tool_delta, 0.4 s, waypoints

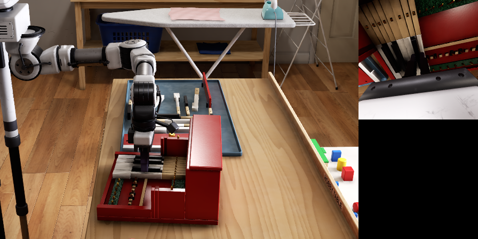R -87 785 1443, 0 100 0, -5 0 -100, 10. Base. Camera 843, 1 40 91, 100 -1 0

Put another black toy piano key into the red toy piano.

R500500500500500500515
